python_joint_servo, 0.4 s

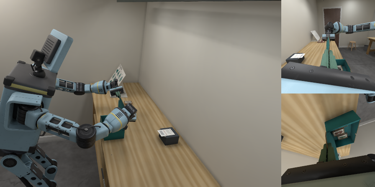R joints 96 38 -69 74 103 -74 -46, 610 -168 1021, 10 58 -81, -98 20 2, 2. L joints 79 23 -39 59 132 -74 88, 616 80 1109, -4 -100 0, -96 3 -26, 2. Torso joints 461. Base. Camera 262 -1230 1754, 35 84 -41, 94 -33 10
right.servo_j([1.681, 0.659, -1.201, 1.298, 1.795, -1.297, -0.809])
right.gripper.move(0.002)
left.servo_j([1.384, 0.396, -0.689, 1.031, 2.306, -1.295, 1.541])
left.gripper.move(0.002)
torso.move(0.461)
base.move(0.000, 0.000, 0.000)

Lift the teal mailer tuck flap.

right.servo_j([1.683, 0.656, -1.202, 1.297, 1.794, -1.298, -0.801])
right.gripper.move(0.000)
left.servo_j([1.237, 0.404, -0.565, 1.190, 2.196, -1.290, 0.792])
left.gripper.move(0.000)
